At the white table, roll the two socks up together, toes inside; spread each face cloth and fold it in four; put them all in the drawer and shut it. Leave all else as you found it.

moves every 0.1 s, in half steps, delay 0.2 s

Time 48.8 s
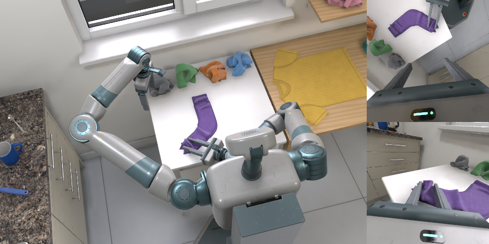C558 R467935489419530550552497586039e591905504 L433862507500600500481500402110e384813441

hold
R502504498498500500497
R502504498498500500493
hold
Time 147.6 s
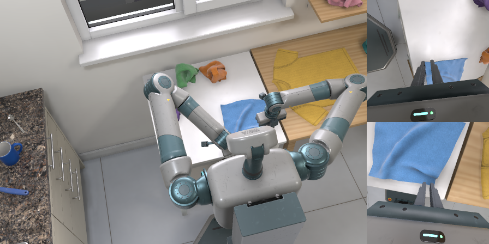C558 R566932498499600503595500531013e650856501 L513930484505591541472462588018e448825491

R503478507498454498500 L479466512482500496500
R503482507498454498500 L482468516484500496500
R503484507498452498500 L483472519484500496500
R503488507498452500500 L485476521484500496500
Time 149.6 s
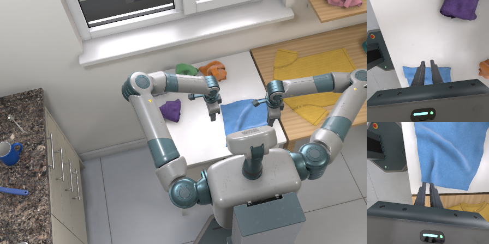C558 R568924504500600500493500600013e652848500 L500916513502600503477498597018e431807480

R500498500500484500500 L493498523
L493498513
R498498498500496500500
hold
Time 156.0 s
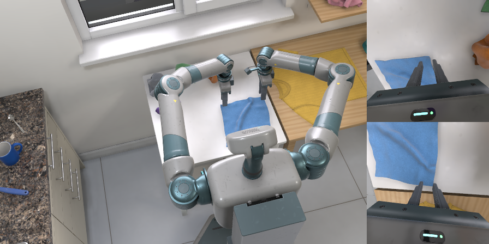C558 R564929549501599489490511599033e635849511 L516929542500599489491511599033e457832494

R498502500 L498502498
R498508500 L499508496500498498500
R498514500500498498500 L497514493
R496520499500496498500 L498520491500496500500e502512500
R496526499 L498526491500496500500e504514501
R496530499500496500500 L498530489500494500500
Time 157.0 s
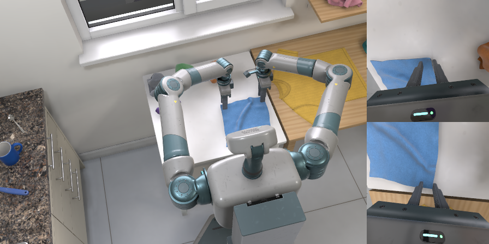C558 R564935549502599489488511599033e633852511 L516935541501599489487511599033e457835494

R498510498 L499510494
hold
R498506498
L498504498500500500500
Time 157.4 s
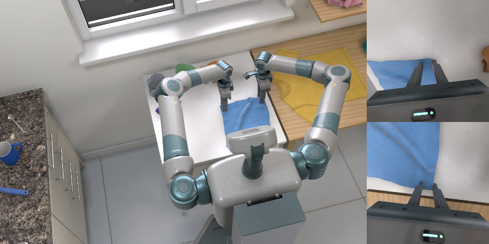C558 R563937549502599489486511598033e633853511 L516938540501599489486511598033e457837494

hold
hold
R498506498500500500495 L499504496500500500495
hold
R499504496500500500495 L499502496500500500495
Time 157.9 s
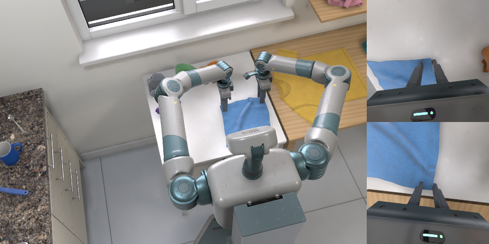C558 R563937549502599490486510598031e633854511 L516938540501600490486510598032e457837494

hold
R499504496498500500495 L498502498498500500495
hold
R499504496498500500495 L498504500500500500495
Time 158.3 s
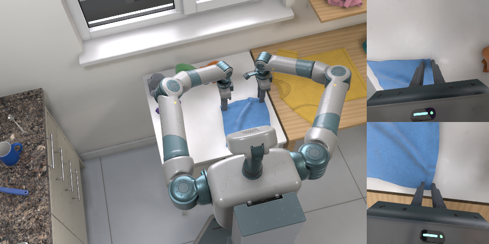C558 R563938549502600490486510598018e633854511 L516938540501599490486510598019e456837494

hold
R499504496500500500496 L498504500502500500496
hold
R501504496500500500497 L498504498500500500497
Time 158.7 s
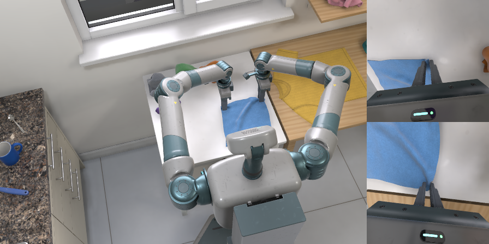C558 R563938549502599490486510598010e632854511 L516938540501599489486511598011e457837494

hold
R501504496500500500497 L498504500500500500497
hold
hold
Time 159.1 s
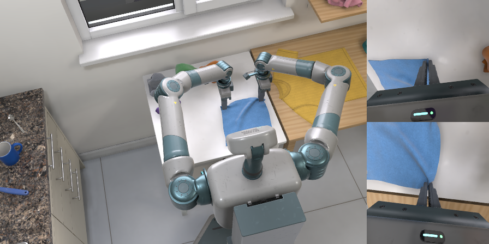C558 R563938549502599490486510598004e633854511 L516938540502599489486511598005e457837494

hold
R499498496 L499498496502500500500
R500492492500500500505 L497492493504500501505
R501478486504500501500 L499478487506498501500
R502462480508500502500 L499462479508498502500
R505442468512500501500 L501442469510500502500
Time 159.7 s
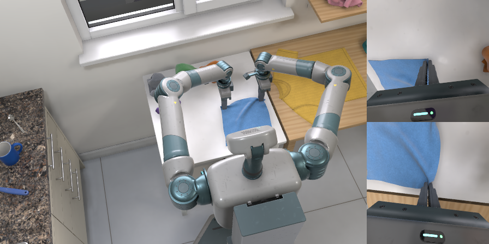C558 R563937549502599490486510598004e633854511 L516938540501599490486510598005e456837494

R505432458514500501500 L501432457514500501500
R506430448516500502500 L501430449516500502500
R507434442516500502500 L500434438518500502500e475422476
R509440434516500502500 L501440433518500502500e481422473
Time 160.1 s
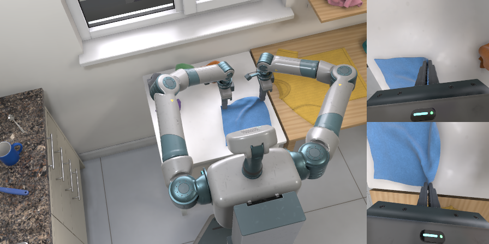C558 R564930545501600496485504599004e638850509 L516930536500600495485504599005e453828493

R508446428516500504500 L500448426516500504500e488424473
R509454424516500504500 L501456422516500504500e493432476
R506466419518500504500 L500466418516500504500e499436477
R506482417518500502500 L501482414518500504500e506444481
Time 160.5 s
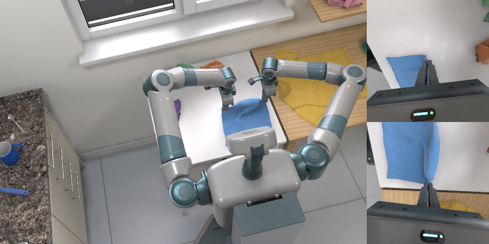C558 R565920535500600506486494599004e646846505 L517920526499600506485494599005e449815488

R507496415518500502500 L501496414518500502500e516452483
R507510415518500502500 L503510415518500502500e525466491
R508520418516500502500 L502520416516500502500
R506524428514500501500 L502524427514500503500
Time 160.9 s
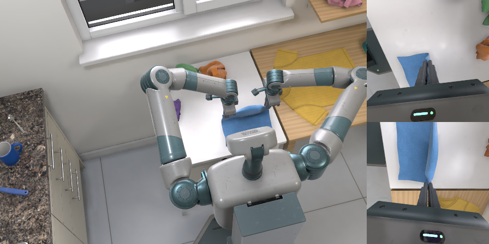C558 R567916522498599516486484598004e652844501 L517916513497599516485484598005e449804485

R505526442512500501500 L501526441512500503500
R503522460 L499522459508500502500
R500516473504500501500 L498516471506500501500
R499508485502500500500 L498508483
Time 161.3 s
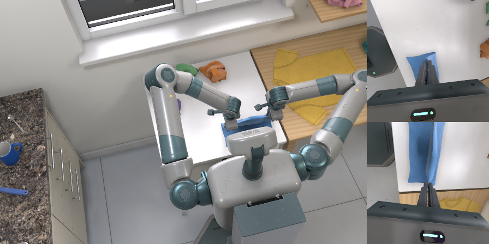C558 R568920511497597525486475596004e654848499 L518920501496597525485475596005e454801484

hold
hold
hold
hold
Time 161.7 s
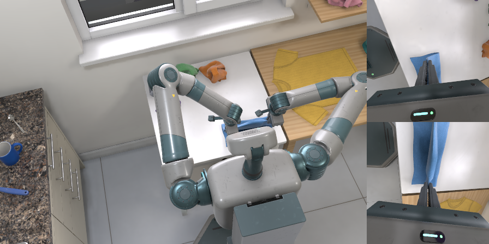C558 R568922507496596527486473595004e654850499 L518922497496596527486473595005e456803485

R501500496 L499500496
R501502494498500500500 L497504493502500500500
R503508488494500499500 L499510485
R502514484490500498500 L499516479504500501500
R502522480484500496500 L500524473506500501500
R503530476482500496500e500508502 L498530471508500502500
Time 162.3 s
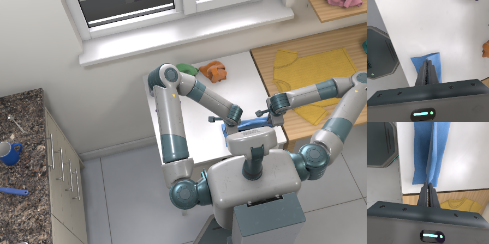C558 R568923507496597526486474596004e654850499 L518923497496596528486472595005e457803486

R506538475480500496500e502512500 L499538469508500502500
R506544475482500496500e502516500 L498540471508500502500
R505542479484500496500 L498538473
R504536482488500497500 L496532481504500501500
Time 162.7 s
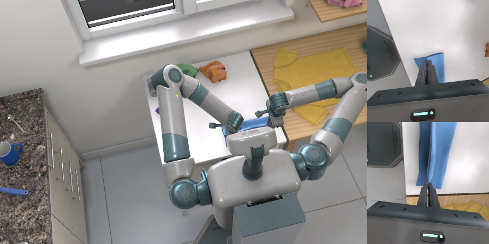C558 R569927504498599517486483597004e654851499 L518928493495595531486469594005e460807488

R503526486 L497524485
R502516490496500499500 L496516491e513514505
R503508495 L495508493
hold
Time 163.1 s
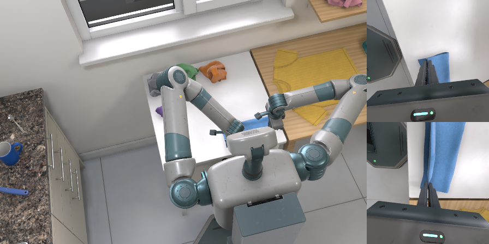C558 R569934501498600509485491598004e653854499 L519933490496594533486467593005e463813490

hold
L495500497502500502500
hold
hold
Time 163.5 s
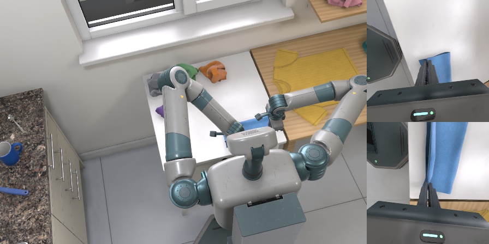C558 R569935500498600509485491599004e654855499 L519934489496594533486466593005e464814490

hold
R502498498500500498540 L495498497500498500535
R502498498500500498540 L495496495
R501496496500500498539 L498494491
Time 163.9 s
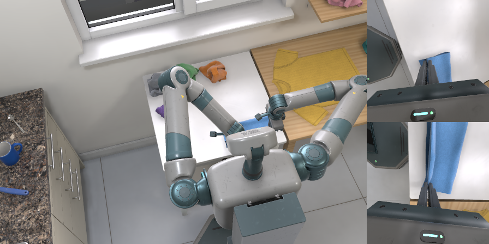C558 R569935500498600509485491599004e654855499 L519935489495594534487466593005e464814490

R499494496 L503492488500500500500
R499488496498500500500 L501486488496500501500
R499480496496500499500 L500480490492500500500
R499474496494500499500 L497474493488500499500
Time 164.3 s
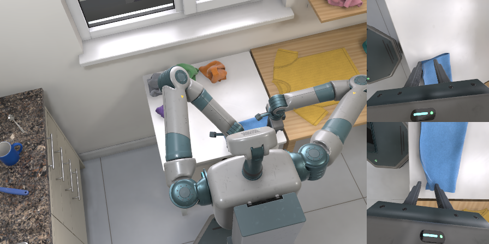C558 R570935500499600509485491598045e654855499 L518934488495594534486466593040e464813490

R497470495492500498500 L497470493488500497500
R497468497 L495468493488500497500
R498468498494500499500 L497468493488500497500
R498466498494500499500 L497470495488500497500
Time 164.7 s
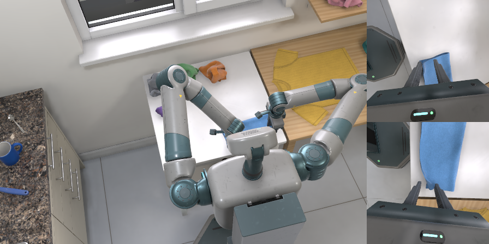C558 R570931500499600506485494599045e654853499 L518931487495596529486471595040e462809489

R500468498 L497470495488500497500
R498468498494500499500 L497472493490500498500
R498470500 L497472495492500498500
R498474500 L497478495494500499500
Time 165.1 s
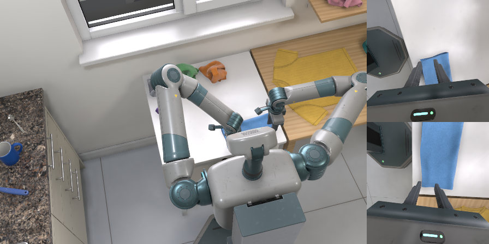C558 R570926500500600502485498599045e654850499 L518926486496597522486477596040e458805487

R498480500498500500500 L499482496494500499500e490486491
R500486500 L499488496
R500490498 L498490498
R498492498 L498494498
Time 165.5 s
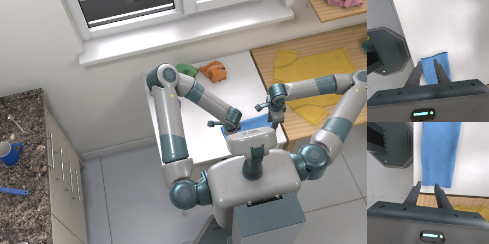C558 R570922500500600501485499599045e654848499 L518922486497598518485482597040e455802485

hold
hold
R498498498
hold
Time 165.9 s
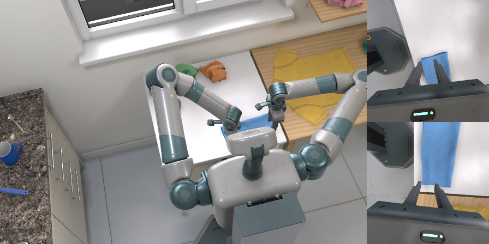C558 R570921500500600500485500599045e654847499 L518921486497598517485483597040e455801484

hold
R497498497500504500495 L494496499
R492498498500508500500 L490494500498498500500
R485498501500514498500 L481490502496494499500
R479498501500522498500e473496519 L472486504494492499500
R469498501501530496500 L459480507492488498500
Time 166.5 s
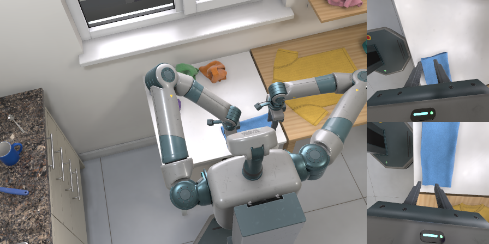C558 R569921500500600500488500599045e653847499 L517921486497599517485483597040e454800484

R463498502503538497500 L449474509491484496500
R457498500503542497500 L444470510489482495500
R452498502503546497500 L442468510489482495500
R451498501502546498500 L442466510488482497500
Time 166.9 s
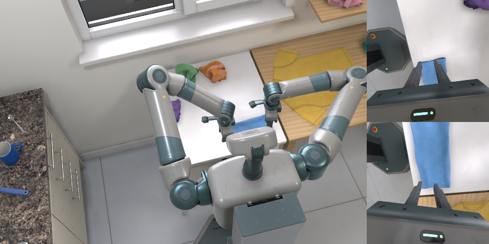C558 R565921501502600500505499600040e648846503 L510918487498599512478488597040e446799482

R451498499503546497500 L441466509486482497500e430492466
R451498497503546497500 L441464509486482497500
R449498497503546497500e438498531 L440464511489482495500
R446498496503546497500e434496530 L440464513495476495500
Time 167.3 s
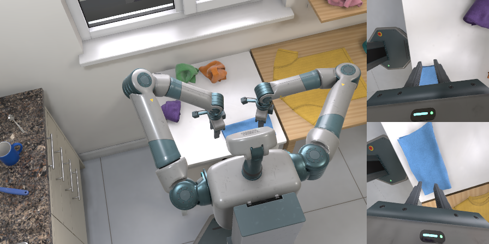C558 R557921501504600501530498595040e639847509 L501912489499600505468495595040e434798476

R446500496505544497500 L442464513501470494500
R444502495505544495500 L441462515506462491500
R446504494507544495500 L441462515508460492500
R444506493507546495500 L441460517510460490500
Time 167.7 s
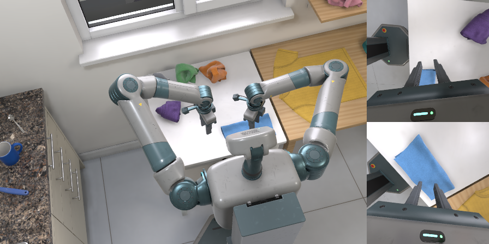C558 R548921501506600501553496584040e628847514 L492907492502600502455499589040e422796470

R442508493507546495500 L441460515510460490500
R441512491507544495500 L441458517510460490500
R441512491507544495500 L441458517510458490500e445488436
R439514490507544495500 L441458517510458492500e447490437
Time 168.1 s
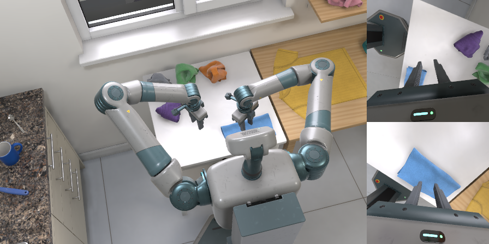C558 R539922500510599503573491568040e616848518 L482900495506599508436498577040e410794460

R437516490507546497500 L441458517510458492500e442504438
R437518488507546495500 L441456517510460492500e436524440
R438518486507544495500 L441456515510460492500
R443514487507538495500 L445460514508466492500
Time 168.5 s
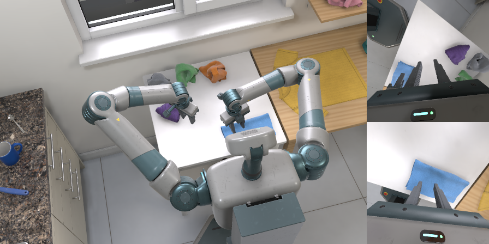C558 R529925499513599503587487547040e602850520 L472894498509598516420498559040e401792449

R451512489507532497500 L454466512508470494500
R465508492504524499500e455504500 L470474507505478495500
R477506493502516500500 L480482506505486497500
L491490502502492498500
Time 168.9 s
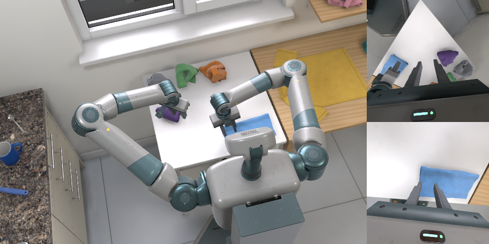C558 R520928497517598504595483526040e590852521 L463888501510597522410500543040e392795439

hold
R500500498
hold
hold
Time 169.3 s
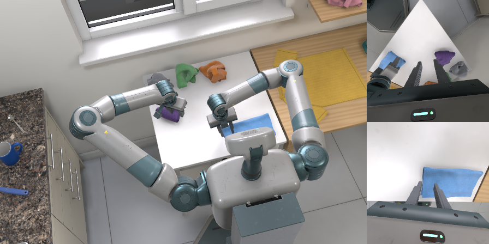C558 R517928497517599503596483521040e586852521 L461886502510597524408500538040e390795436

hold
hold
R504498499 L504496499
R506498499 L506496499
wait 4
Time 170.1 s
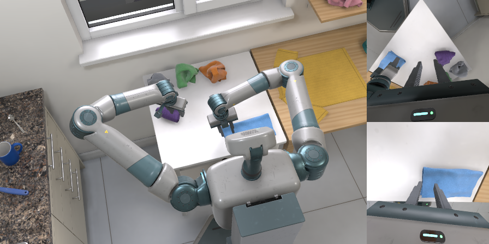C558 R518928497517599503596483521040e586853521 L462886502510597524408500538040e390795437

R500504498
R500510498
R502520498
R502530498
R503538497
R503540497
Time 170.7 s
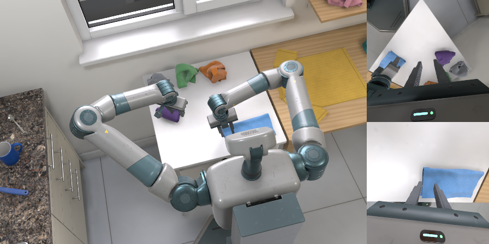C558 R518930497517599503596483521040e586854521 L462886502510597524408500538040e390795437

R503532497
R502522498
R502512498
hold
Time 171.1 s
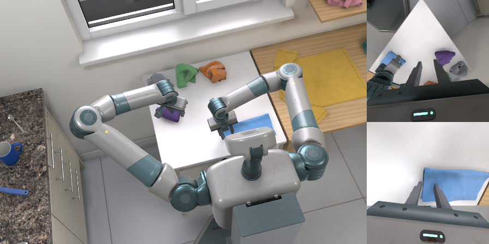C558 R518936497517599503596483521040e586858521 L462886502510597524408500538040e390795437

hold
hold
R502504498500500500495
hold
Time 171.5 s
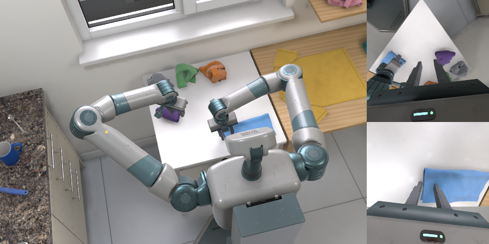C558 R518937496516599503596483521040e586859521 L462886502510597524408500538040e390795437

hold
R502502498500500498495
hold
R502502498500500500495
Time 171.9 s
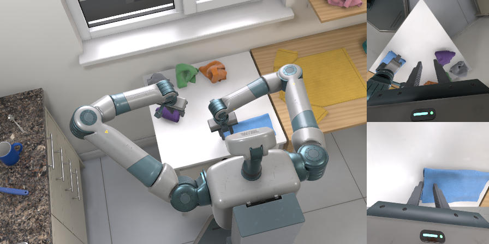C558 R518937496516599503596483521030e587859521 L462886502510597524408500538040e390795437

hold
R502502498500500500495
hold
R500500498500500500495
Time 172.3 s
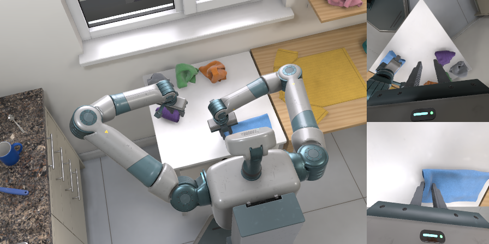C558 R518937496517599504596483521020e586859521 L462886502510597524408500538040e390795437

hold
R500502498500500502495
hold
R502502498500500502496
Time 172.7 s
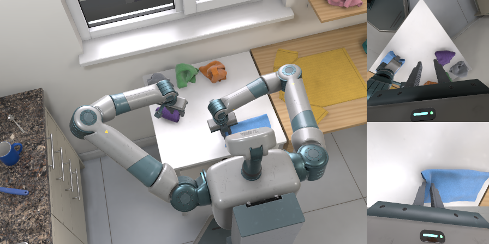C558 R518937496517598504596482521014e586859521 L462886502510597524408500538040e390795437

hold
R500502500500500500496
hold
R500502498500500500505
hold
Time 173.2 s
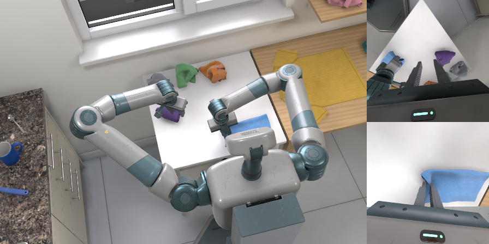C558 R518937496517598503596483521013e586859521 L462886502510597524408500538040e390795437

R502500498
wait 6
R502494498500500502500
R506488501499500504500
R510476502498500508500
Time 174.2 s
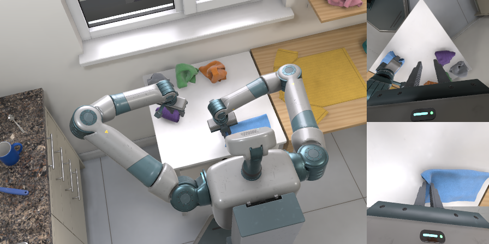C558 R518937496517598504596482522013e586859521 L462886502510597524408500538040e390795437

R518462504497498512500
R525448506496496516500
R537438508496496520500
R547436511495496521500
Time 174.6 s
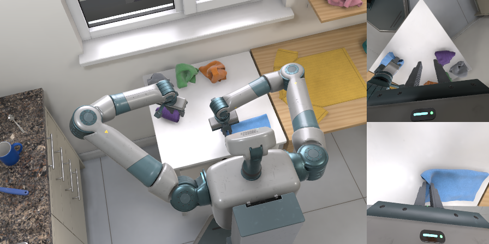C558 R519934497514599503596485522013e589857521 L462886502510597524408500538040e390795437

R552436514494496525500
R558442515492498525500
R562448514492498525500e634482469
R568458515492500525500e641492458
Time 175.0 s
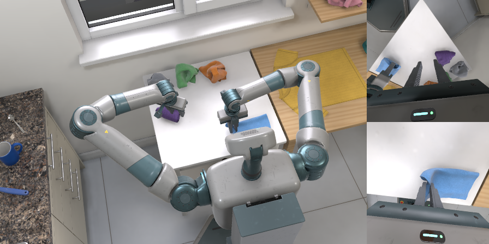C558 R525925499502600501597497524013e606853520 L462886502510597524408500538040e390795437

R570468518492500527500e641498448
R574482519492500527500
R576496519492500527500
R574510517494500527500
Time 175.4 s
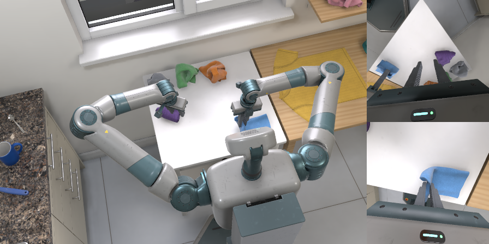C558 R536917501488599497596512525013e628850514 L462886502510597524408500538040e390795437

R572520518494500527500 L500498498
R562526514495500523500
R550526513496500520500
R535520508
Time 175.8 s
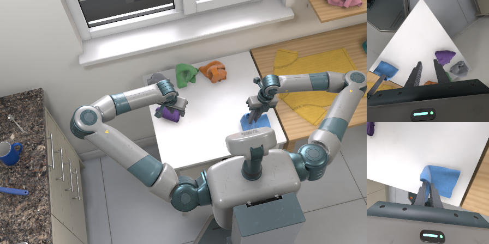C558 R548918505473596493593528524013e650854501 L462886502510597524408500538040e390795437

R521514505498502508500
R510508502
hold
hold
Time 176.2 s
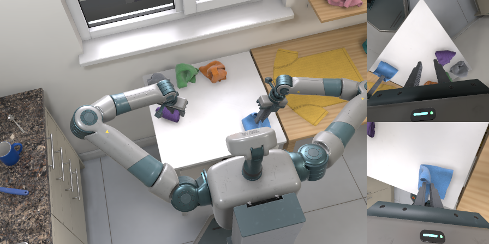C558 R555922507465593491590537523013e661857492 L462886502510597524408500538040e390795437

R500498498
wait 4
R498498498
hold
hold
R500500498
R504502499
R510506500
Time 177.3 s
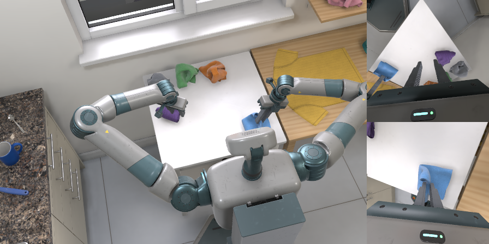C558 R555922507464593491590537523013e662858492 L462886502510597524408500538040e390795437

R516512500
R522520501
R529526500
R528530502
